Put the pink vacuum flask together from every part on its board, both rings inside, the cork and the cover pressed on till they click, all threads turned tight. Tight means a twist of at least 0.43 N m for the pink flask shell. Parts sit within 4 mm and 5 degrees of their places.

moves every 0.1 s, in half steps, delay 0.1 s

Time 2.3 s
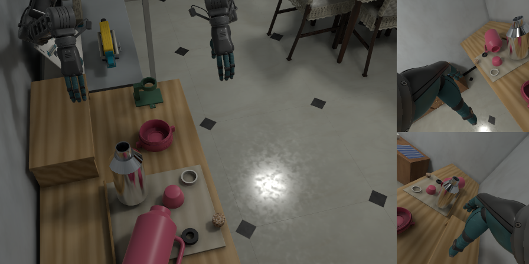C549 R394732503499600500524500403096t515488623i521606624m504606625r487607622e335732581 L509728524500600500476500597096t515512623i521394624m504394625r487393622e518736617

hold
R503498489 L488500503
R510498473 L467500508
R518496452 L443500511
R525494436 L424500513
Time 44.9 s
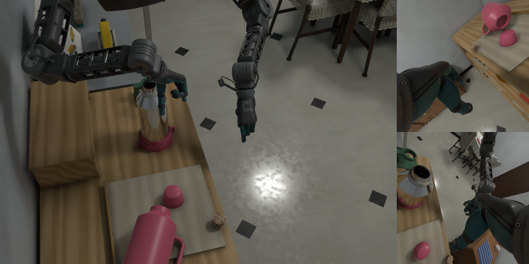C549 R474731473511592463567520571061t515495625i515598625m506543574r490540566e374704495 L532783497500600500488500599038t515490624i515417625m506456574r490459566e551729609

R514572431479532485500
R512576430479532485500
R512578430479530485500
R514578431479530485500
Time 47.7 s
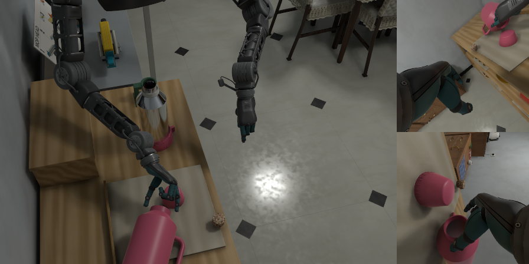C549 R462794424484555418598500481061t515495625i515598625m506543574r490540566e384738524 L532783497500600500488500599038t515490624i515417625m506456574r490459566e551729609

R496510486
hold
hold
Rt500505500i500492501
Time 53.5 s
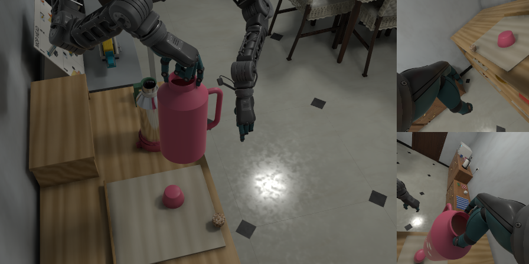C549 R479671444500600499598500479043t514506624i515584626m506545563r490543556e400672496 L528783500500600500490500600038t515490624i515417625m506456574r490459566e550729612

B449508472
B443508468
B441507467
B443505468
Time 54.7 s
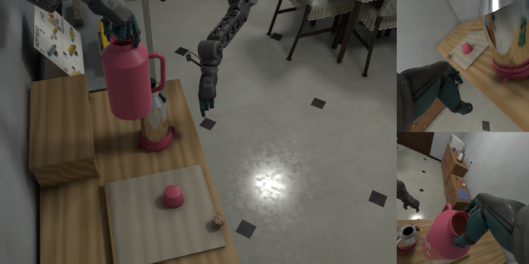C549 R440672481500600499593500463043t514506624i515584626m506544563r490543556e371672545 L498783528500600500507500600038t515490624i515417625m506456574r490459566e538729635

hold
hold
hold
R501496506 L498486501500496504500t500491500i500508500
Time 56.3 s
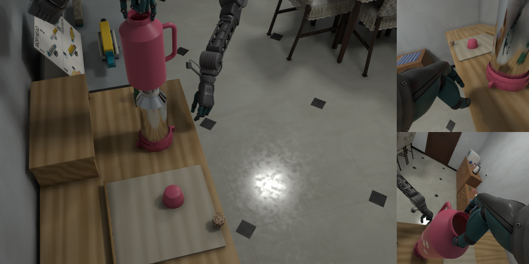C549 R449672513501600499599499485043t514506624i515584626m506544563r490543556e369685547 L489801535460591489474500597021t515478625i515429625m506457574r490460566e529739649

R504506511
R500502504500498500500 L499500498
hold
hold
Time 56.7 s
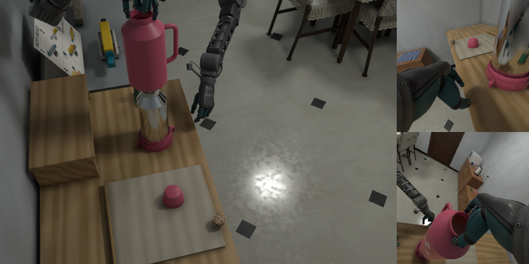C549 R450674515501600499599499486043t515506624i515584626m506544563r490543556e369686547 L488802536460591489474500596022t515479625i515428625m506457574r490460566e529739649

hold
hold
hold
R501498497
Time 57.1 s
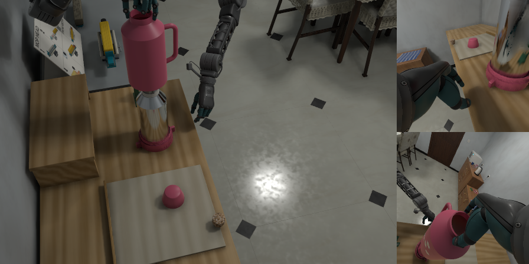C549 R450674515501600499599499486043t515506624i515584626m506544563r490543556e369686547 L488802536460591489474500596022t515479625i515428625m506457574r490460566e529739649

hold
hold
hold
R500504500
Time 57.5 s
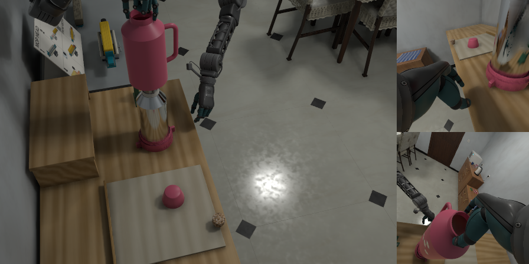C549 R450674515501600499599499486043t515506624i515584626m506544563r490543556e369686547 L488802536460591489474500596022t515479625i515428625m506457574r490460566e529739649

R502512499502500499500
R501524497
R501534497502500499500
R499546498
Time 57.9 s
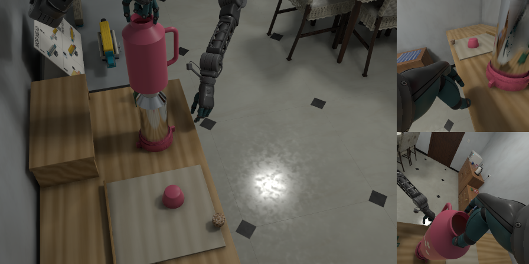C549 R450679515501600500599499486043t515506624i515584626m506544563r490543556e368689548 L488802536460591489474500596022t515479625i515428625m506457574r490460566e529739649

R499558498502500499500
R501566497
R501574497502500499500
R502580499
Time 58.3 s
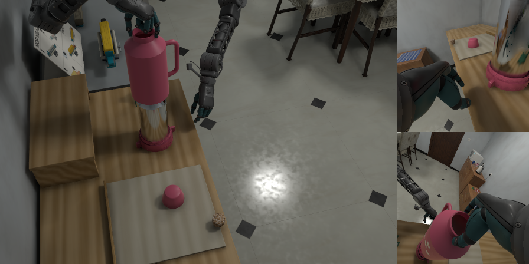C549 R450693514502600501599499486043t515506624i515584626m506544563r490543556e365698550 L488802536460591489474500596022t515479625i515428625m506457574r490460566e529739649

R500584500
R502584499
R501586497t501528497
R499588498
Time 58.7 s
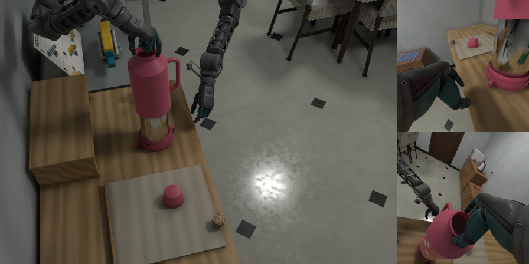C549 R450712514501600501599499486043t515506624i515584626m506544563r490543556e361708555 L488802536460591489474500596022t515479625i515428625m506457574r490460566e529739649

R499586498
R500578500
R502570499
R500556500
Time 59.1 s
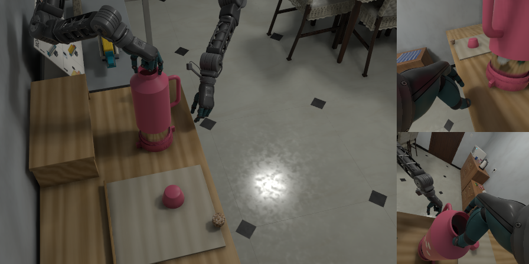C549 R450730514501600501599499486043t514506624i515584626m506544563r490543556e358716560 L488802536460591489474500596022t515479625i515428625m506457574r490460566e529739649

R499542498
R499526498
R500514500
R502506499
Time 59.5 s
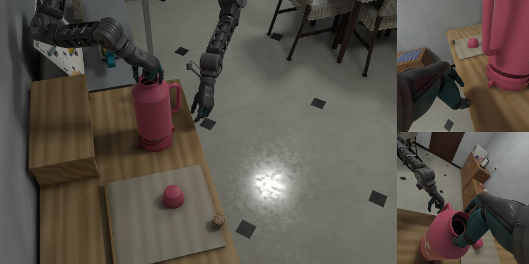C549 R450737514501600501599499486043t514506624i515584626m506544563r490543556e357718562 L488802536460591489474500596022t515479625i515428625m506457574r490460566e529739649

hold
hold
hold
R500498500502500499500
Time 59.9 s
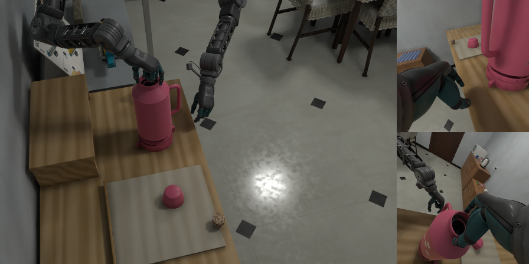C549 R450737514501600501599499486043t514506624i515584626m506544563r490543556e357719562 L488802536460591489474500596022t515479625i515428625m506457574r490460566e529739649

hold
R499502503503500498500
R499506503
R500510500503500501500
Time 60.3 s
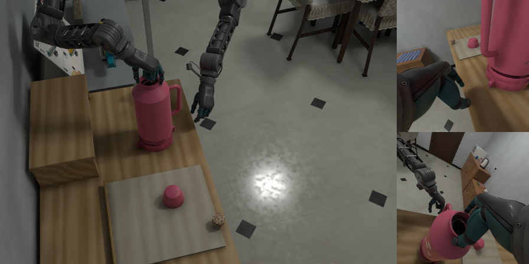C549 R450738515502600503599498486043t514506624i515584626m506544563r490543556e357719562 L488802536460591489474500596022t515479625i515428625m506457574r490460566e529739649

R500512500503500501500
R500514500
R499516498
R499514498
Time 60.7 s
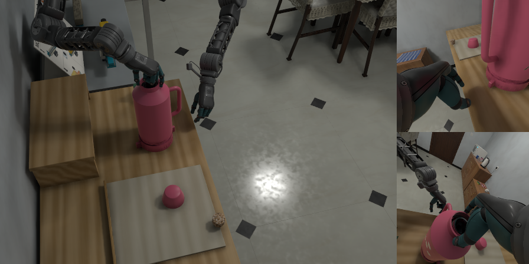C549 R450741515502600504599499486043t514506624i515584626m506544563r490543556e357720563 L488802536460591489474500596022t515479625i515428625m506457574r490460566e529739649

R500512500
R500508500
R500506500
R500508500
hold
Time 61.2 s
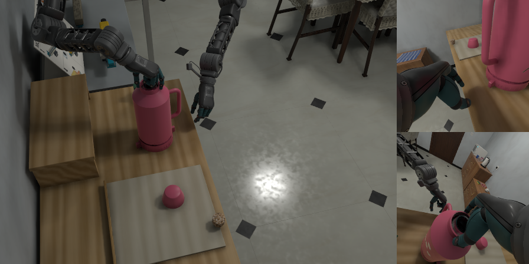C549 R450743515502600504599499486043t514506624i515584626m506544563r490543556e357721564 L488802535460591489474500596022t515479625i515428625m506457574r490460566e529739649

hold
R501506502498500501500t502537494i504465492
R501506502497502502500t502539493i504463491
R501508502494502501500i504462491
R500508500494504501500
R500508500498520501500
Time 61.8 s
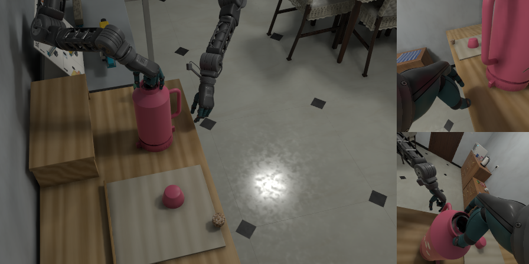C549 R450743515501600501599499485042t514506624i515583625m506544563r490543556e356721564 L488802535460591489474500596022t515479625i515428625m506457574r490460566e529739649

R500508500501544502500
R497510499501572502500t505540493
R498510501500592500500
R498510501500600500500
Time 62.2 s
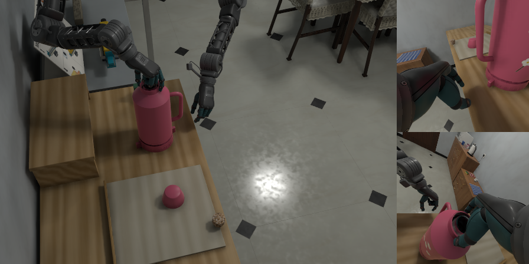C549 R450743515500600500586500449042t512506624i515583625m506544563r490543556e356725567 L488802535460591489474500596022t515479625i515428625m506457574r490460566e529739649

R498510501501604502500
R498510501501606502500
R498510504501602502500e562508507
R498508504501582502500e550492494
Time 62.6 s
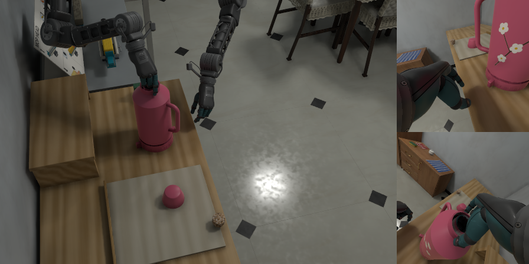C549 R450743514501600500536500407042t512506624i514583625m506544563r490543556e364729570 L488802535460591489474500596022t515479625i515428625m506457574r490460566e529739649

R498508504499560503500e541492494
R499508505501534502500e526498501
Rt506539493
hold
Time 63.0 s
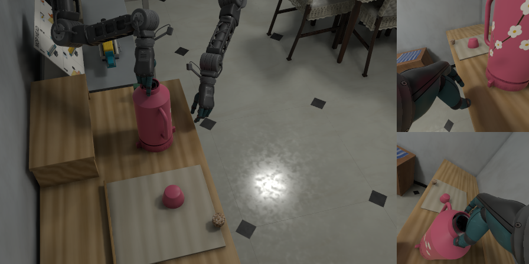C549 R450743514501600500491500400042t512507624i514583625m506544563r490543556e373727569 L488802535460591489474500596022t515479625i515428625m506457574r490460566e529739649

hold
R500510504t504530496i503471495
Rt501510500i501490500
Rt500499500i500501500
Rt500497500i500503500
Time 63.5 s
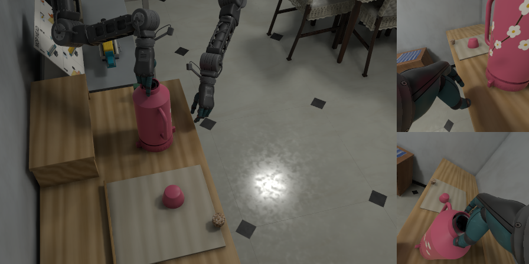C549 R450743514500600500491500400044t513506624i514585625m506544563r490543556e373727569 L488802535460591489474500596022t515479625i515428625m506457574r490460566e529739649

Rt500495500i500504500
Rt501491500i500510500m500499505r500498504
Rt502495500i501510500m500500506r500499505
Rm500500506r500499505
